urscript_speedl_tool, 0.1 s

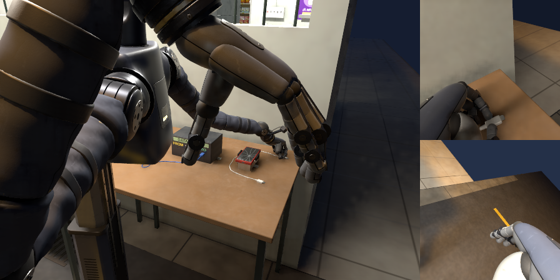R 41 136 263, 0 100 0, 100 0 -6, 96, tips 15 -12 123, 21 106 124, 4 106 125, -13 107 122, -28 104 102. L 390 676 1298, 35 91 -24, -58 1 -82, 2, tips 18 -33 107, 18 -56 109, 7 -44 66, -10 -40 59, -21 -40 53. Base. Camera 675, 1 41 91, 100 -2 0

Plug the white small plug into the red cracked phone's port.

speedl(in_tool([0.000, 0.000, 0.000, 0.00, 0.00, 0.00]), a=5) # right
rq_move(0) # right
set_thumb([0.000, 0.000, 0.000]) # right
set_index([0.000, 0.000, 0.000]) # right
set_middle([0.000, 0.000, 0.000]) # right
set_ring([0.000, 0.000, 0.000]) # right
set_little([0.000, 0.000, 0.000]) # right
speedl(in_tool([0.047, 0.001, -0.154, 0.08, 0.00, -0.16]), a=5) # left
rq_move(255) # left
set_thumb([0.000, 0.000, 0.000]) # left
set_index([0.000, 0.000, 0.000]) # left
set_middle([0.000, 0.000, 0.000]) # left
set_ring([0.000, 0.000, 0.000]) # left
set_little([0.000, 0.000, 0.000]) # left
set_base([0.000, 0.000, 0.00])
